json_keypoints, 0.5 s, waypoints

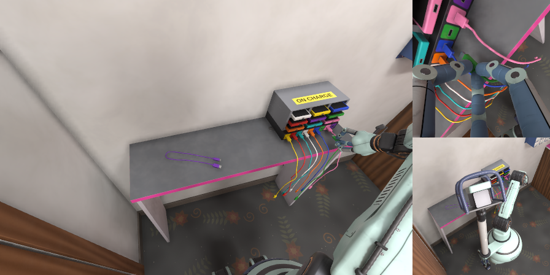R 378 -498 892, 64 0 -77, -77 -2 -64, 7, tips 0 -22 144, 6 -3 143, -6 -3 143. Base. Head -15 50. Camera 47 190 1524, 62 -17 -77, -26 -97 0
{"arm": {"points": [301.3, -497.8, 984.3, 388.6, -497.4, 900.8, 367.6, -497.9, 883.3], "thumb": [0.0, -22.0, 143.8], "index": [5.8, -3.2, 143.2], "middle": [-5.6, -3.1, 143.0]}, "base": [0.0, 0.0, 0.000], "head": [-0.263, 0.873]}

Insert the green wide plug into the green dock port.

{"arm": {"points": [347.1, -496.1, 961.8, 436.1, -497.8, 880.0, 414.2, -497.7, 861.2], "thumb": [0.0, -22.1, 144.2], "index": [-3.3, -6.8, 137.1], "middle": [3.5, -6.4, 137.3]}}
